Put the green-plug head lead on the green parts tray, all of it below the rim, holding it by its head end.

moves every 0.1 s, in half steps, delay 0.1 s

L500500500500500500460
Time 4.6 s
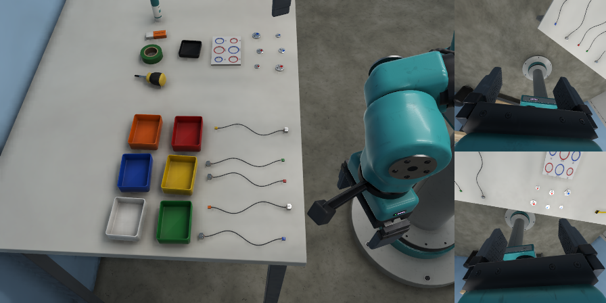C557 R518649455500600500471500596094 L546646320499600499470500595094

L494504505500500500460
L485512514500502500460
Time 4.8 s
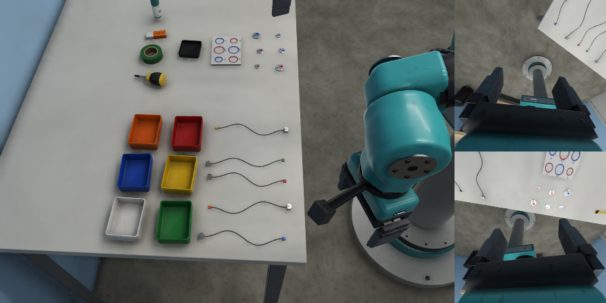C557 R518649455500600500471500596094 L545646320499600499470500595081

L468524529500504503460
L452534544499506504460
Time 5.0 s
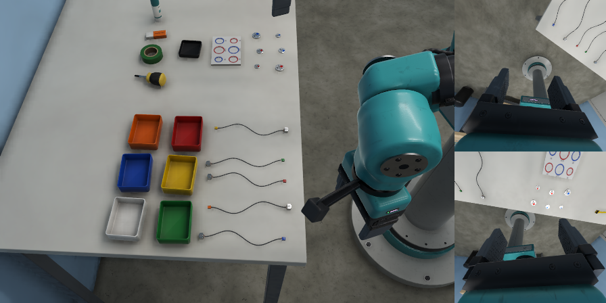C557 R518649455500600500471500596094 L541650324498600500472500596058

L440544557498506506464
L434548561498508506500
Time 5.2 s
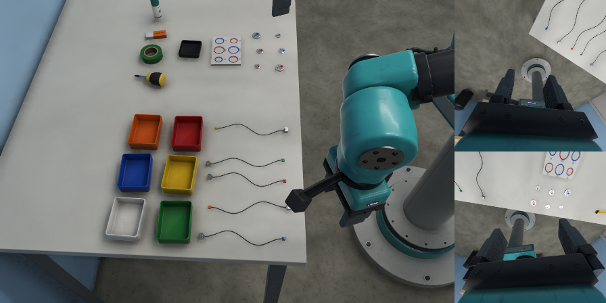C557 R518649455500600500471500596094 L536653329497600499474500596045

L432548561501508506500
L432550561501508506500
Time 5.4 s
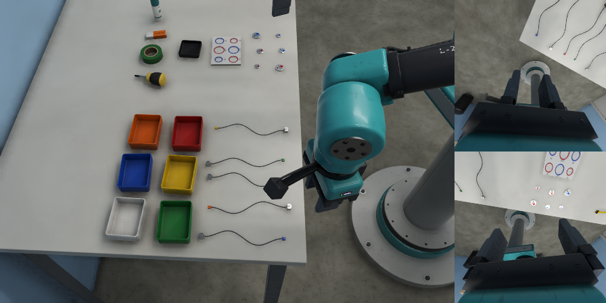C557 R518649455500600500471500596094 L528659335495600499477500597027

L433550562498508506500
L434548561498508506500
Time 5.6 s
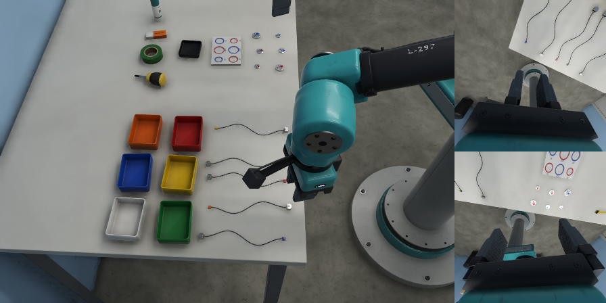C557 R518649455500600500471500596094 L521664342493600498480500598027

L433548560501508506500
L434548561500508507500
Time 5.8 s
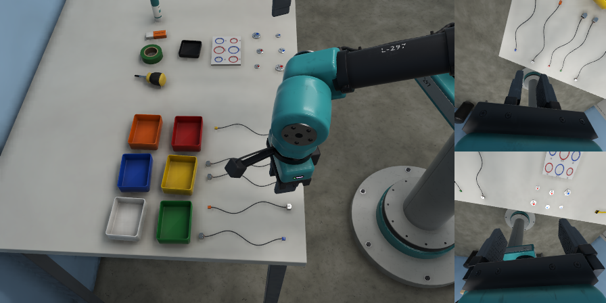C557 R518649455500600500471500596094 L513669349491600499483500599027

L434548561500506507500
L432548561500508507500
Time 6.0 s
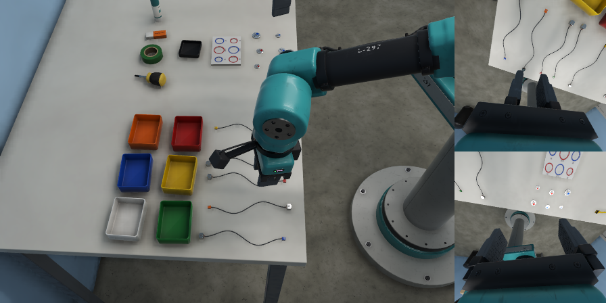C557 R518649455500600500471500596094 L506675355489599499485500599027

L432548561498508506500
L433548562498508506500
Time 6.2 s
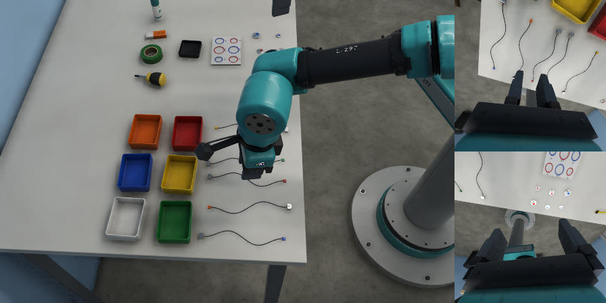C557 R518649455500600500471500596094 L499680362487599498488500599027

L434552561501508506500
L437554558501506506500
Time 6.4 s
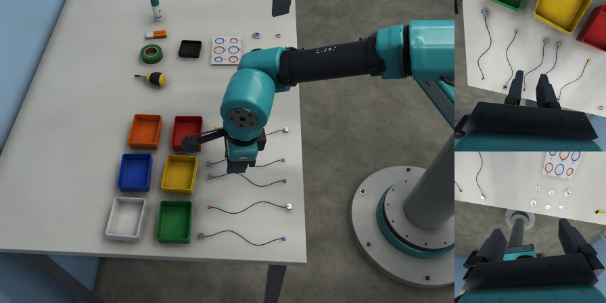C557 R518649455500600500471500596094 L491685368485599499491500600027

L440560553499504504500
L448560549
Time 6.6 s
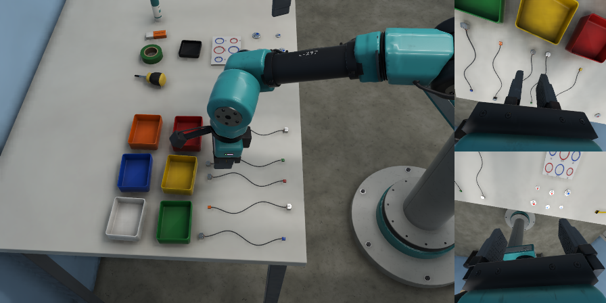C557 R518649455500600500471500596094 L485691374484599499493500600027

L458554539
L474538525
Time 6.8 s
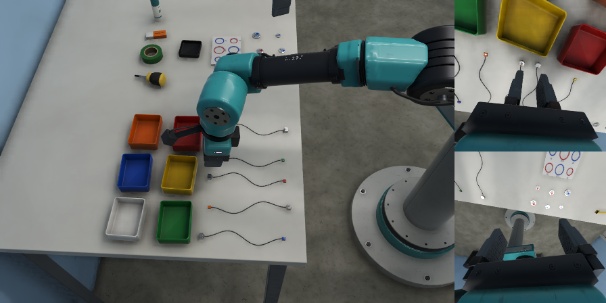C557 R518649455500600500471500596094 L480697379484599499493500600027

L485522514
hold
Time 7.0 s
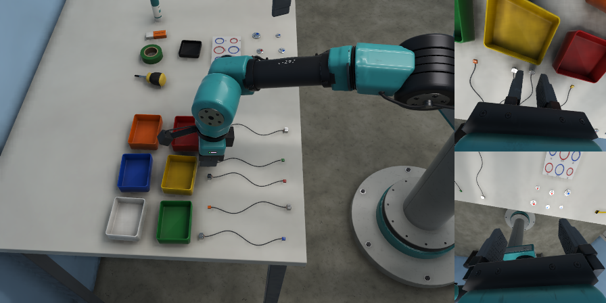C557 R518649455500600500471500596094 L478700380483599499493500600027

hold
hold
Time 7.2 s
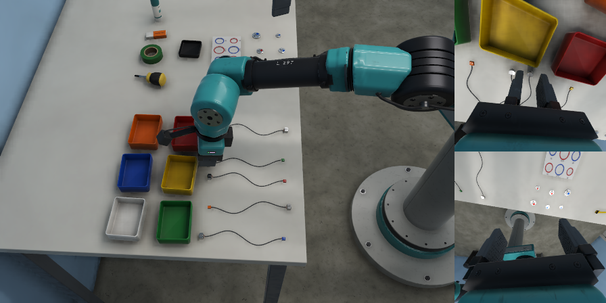C557 R518649455500600500471500596094 L478700380483599499493500600027

hold
L498506499
L497514500
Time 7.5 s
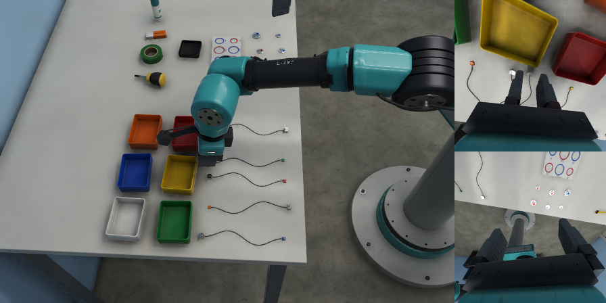C557 R518649455500600500471500596094 L478701380483599499493500600027

L499522502
L499524502
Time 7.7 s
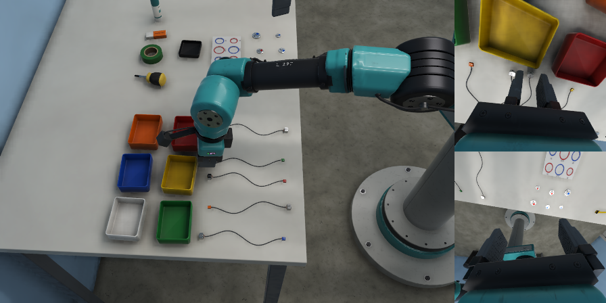C557 R518649455500600500471500596094 L478702380483599499493500600027

L499526502
L499520502
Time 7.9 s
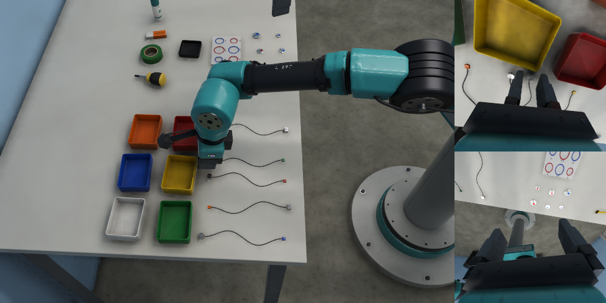C557 R518649455500600500471500596094 L478705381483599499493500600027

L500514500
L500510500
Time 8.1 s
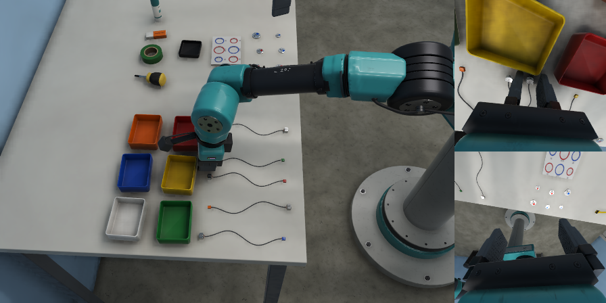C557 R518649455500600500471500596094 L477707381483599499493500600027

hold
hold
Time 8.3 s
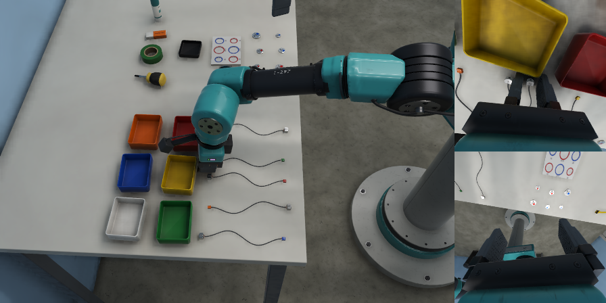C557 R518649455500600500471500596094 L477708381483599499493500600027

L500502500500500500473
hold
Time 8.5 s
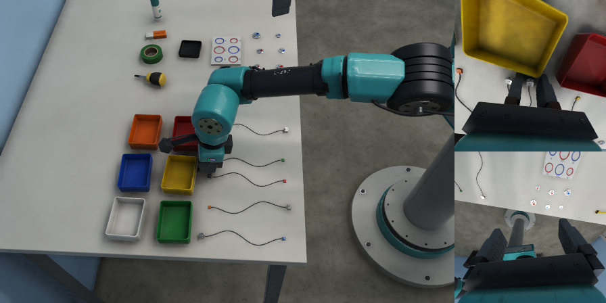C557 R518649455500600500471500596094 L477708381483599499493500600023

hold
hold
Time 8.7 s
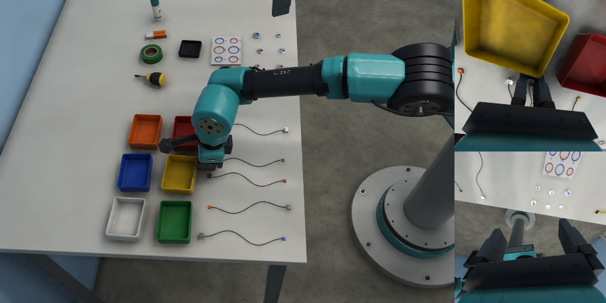C557 R518649455500600500471500596094 L477708380483599499493500600011

hold
hold
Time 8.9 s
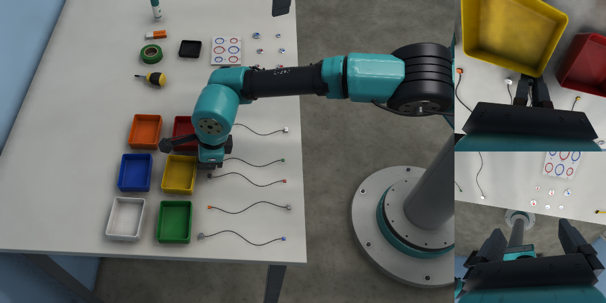C557 R518649455500600500471500596094 L477708381483599499493500600011

hold
hold
L502494501
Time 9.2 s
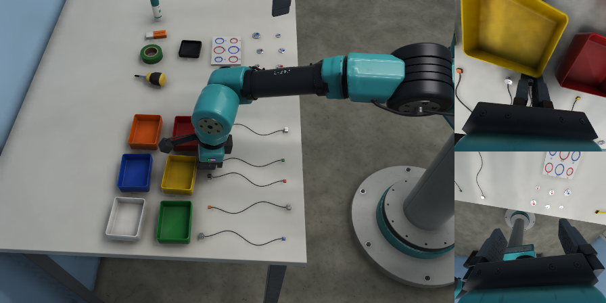C557 R518649455500600500471500596094 L477708381483599499493500600011

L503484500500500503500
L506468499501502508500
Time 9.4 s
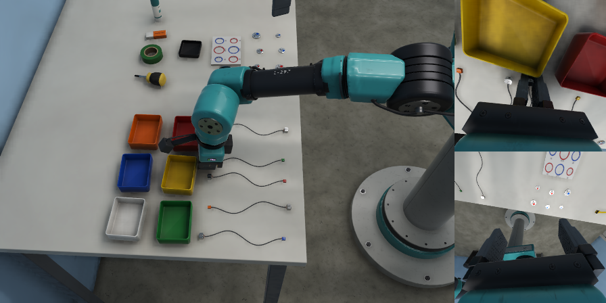C557 R518649455500600500471500596094 L478707381483599499493500600011

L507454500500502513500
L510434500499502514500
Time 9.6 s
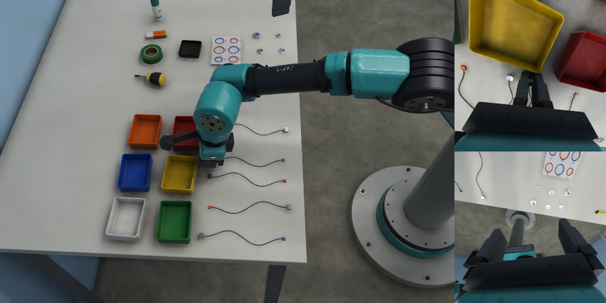C557 R518649455500600500471500596094 L478703381479598499494500600011

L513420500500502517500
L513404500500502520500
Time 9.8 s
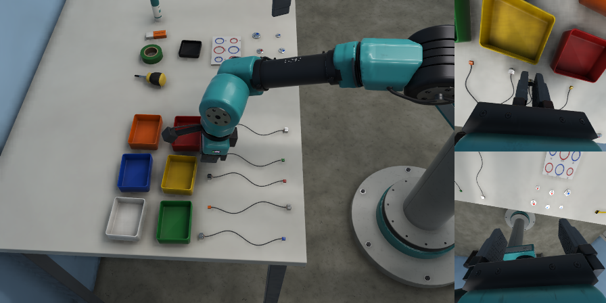C557 R518649455500600500471500596094 L479696381473596499495500600012

L513396500500502523500
L508394499500502523500
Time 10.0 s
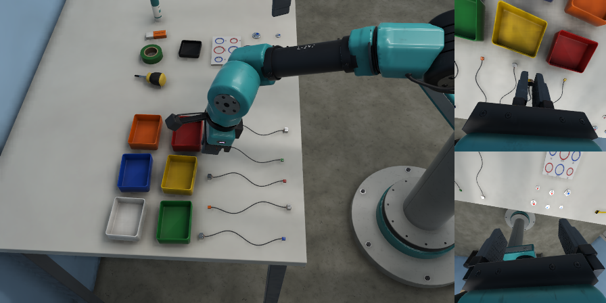C557 R518649455500600500471500596094 L481685381466594499495499600011

L503398492499504524500
L492412481500504523500
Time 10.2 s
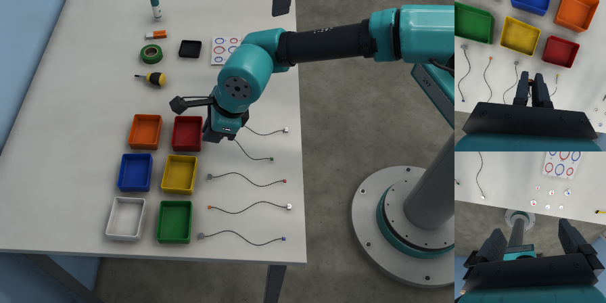C557 R518649455500600500471500596094 L482671380455589499497499600011

L480426467500502523500
L466442452500502520500
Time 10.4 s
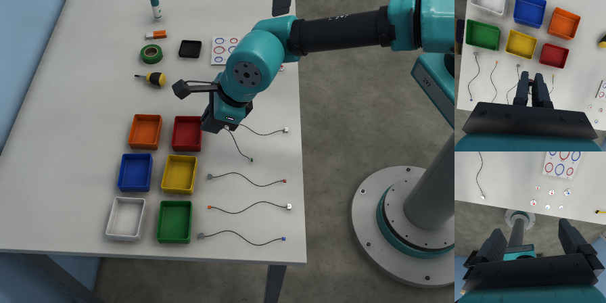C557 R518649455500600500471500596094 L481664378450586500498499600011

L457456440498502519500
L447476428500502517500
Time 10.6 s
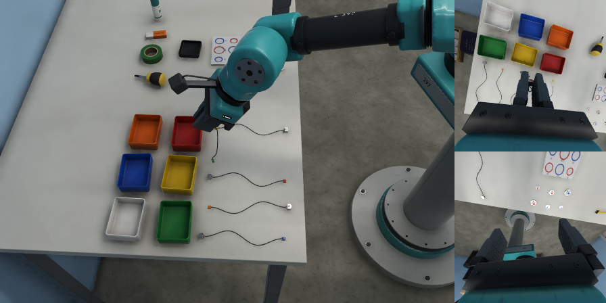C557 R518649455500600500471500596094 L477658372444583500499499600011

L440486420500502517500
L442492421501502516500
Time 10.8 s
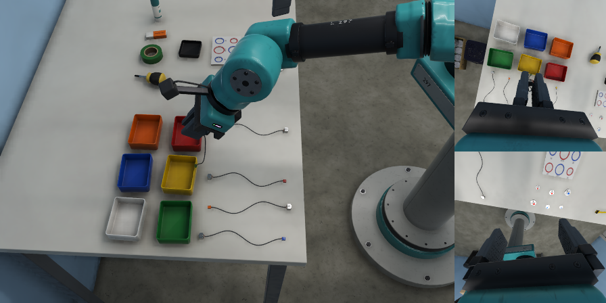C557 R518649455500600500471500596094 L469656362437578500500499600011

L447494428499502514500
L458496443499500512500
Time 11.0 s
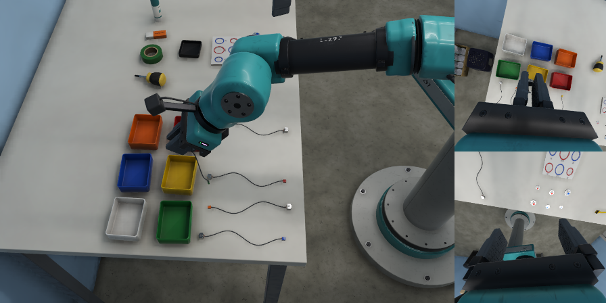C557 R518649455500600500471500596094 L465655356434575501501499600011

L466496455500500510500
L477496470
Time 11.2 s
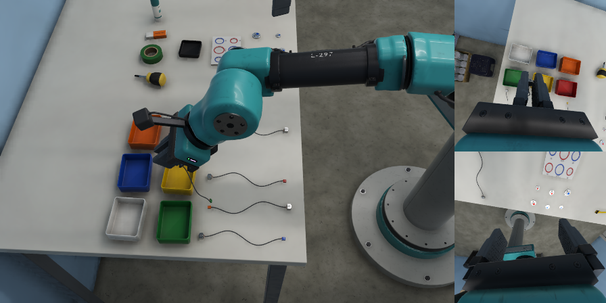C557 R518649455500600500471500596094 L461655350432573501501500600011

L486500479500500503500
L495500494
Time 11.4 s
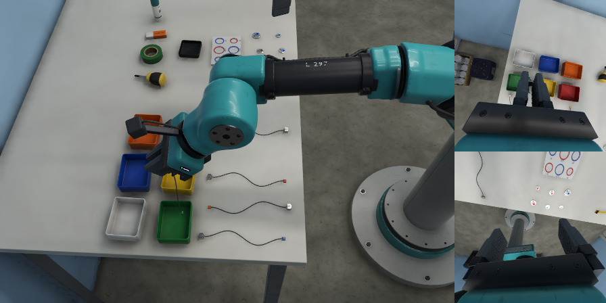C557 R518649455500600500471500596094 L459654347430572501501499600011

L500498497499500502500
hold
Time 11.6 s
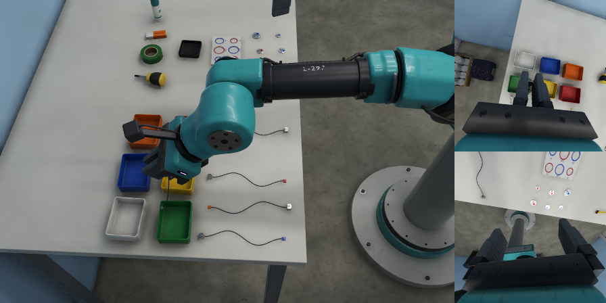C557 R518649455500600500471500596094 L458654346430571501501500600011

hold
hold
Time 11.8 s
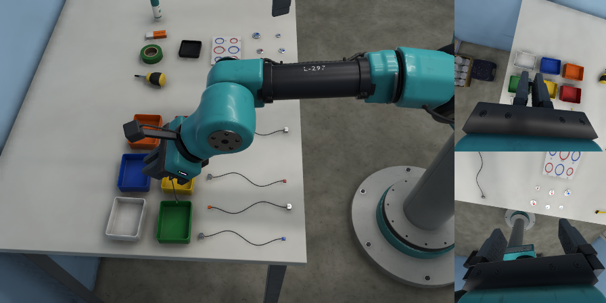C557 R518649455500600500471500596094 L458654346430571501501500600011

hold
hold
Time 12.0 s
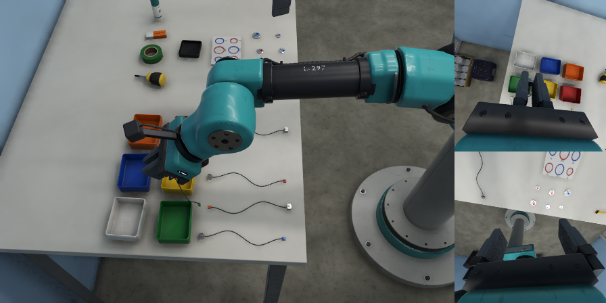C557 R518649455500600500471500596094 L458654346430571501501500600011

hold
hold
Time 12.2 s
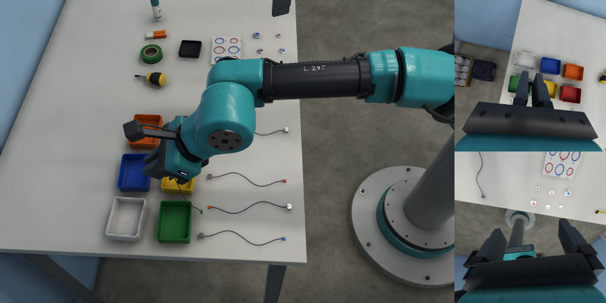C557 R518649455500600500471500596094 L458654346430571501501500600011

hold
hold
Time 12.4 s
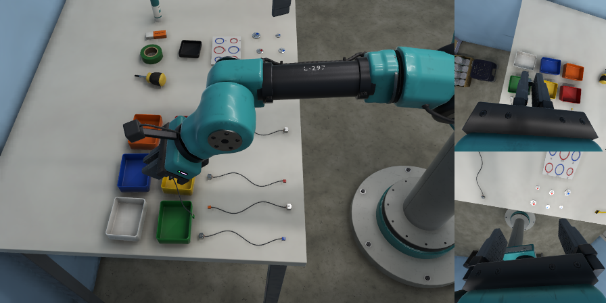C557 R518649455500600500471500596094 L458654346430571501501500600011

hold
hold
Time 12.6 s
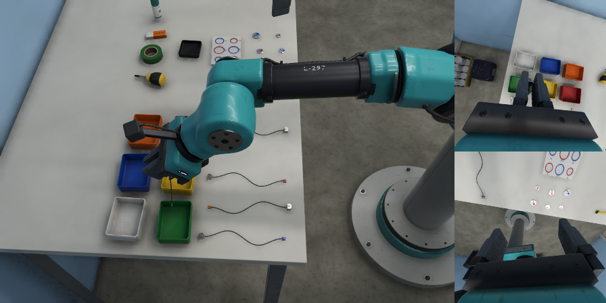C557 R518649455500600500471500596094 L458654346430571501501500600011

hold
hold
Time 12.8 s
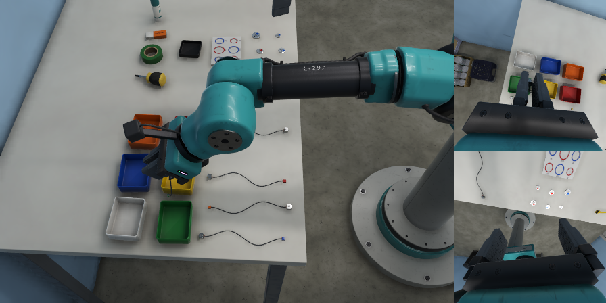C557 R518649455500600500471500596094 L458654346430571501501500600011

hold
hold
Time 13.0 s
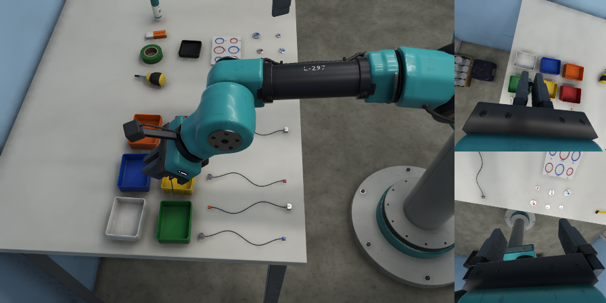C557 R518649455500600500471500596094 L458654346430571501501500600011

hold
hold
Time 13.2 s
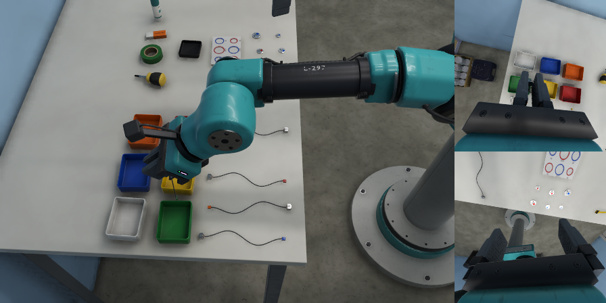C557 R518649455500600500471500596094 L458654346430571501501500600011

hold
hold
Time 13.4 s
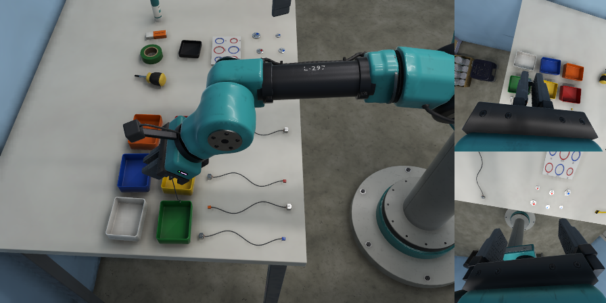C557 R518649455500600500471500596094 L458654346430571501501500600011

hold
hold
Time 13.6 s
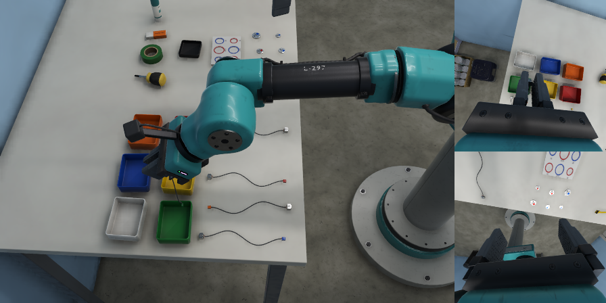C557 R518649455500600500471500596094 L458654346430571501501500600011

hold
hold
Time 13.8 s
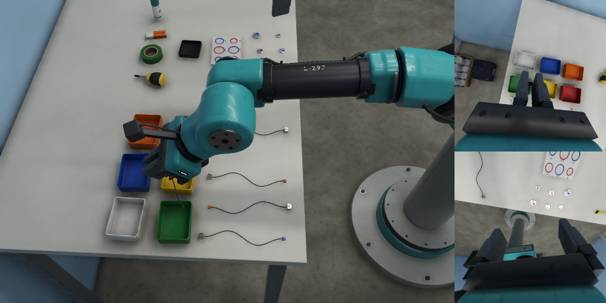C557 R518649455500600500471500596094 L458654346430571501501500600011

hold
L499510502
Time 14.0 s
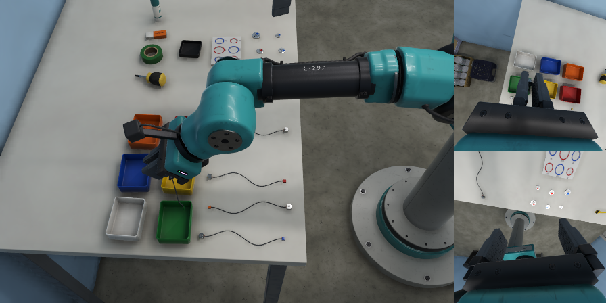C557 R518649455500600500471500596094 L458654346430571501501500600011

L499522502500500497500
L496538499501500496500
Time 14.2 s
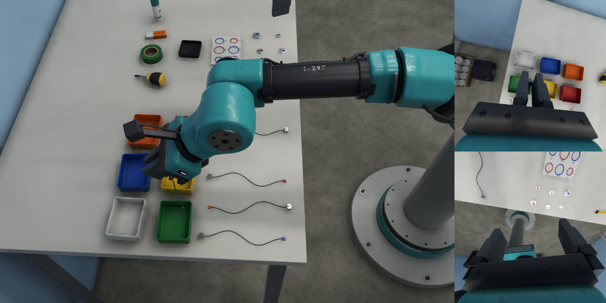C557 R518649455500600500471500596094 L458656346430571501501500600011

L494550495
L485552486499500504500
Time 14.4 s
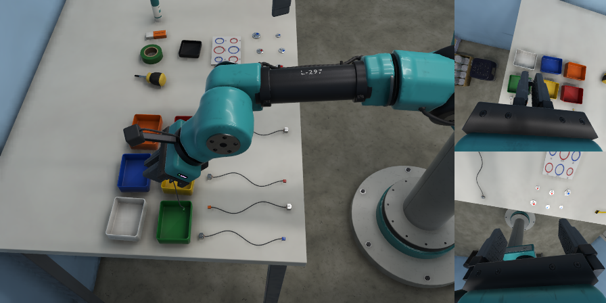C557 R518649455500600500471500596094 L458660346431572501501500600011

L474550478499500514500
L468550473500500520500
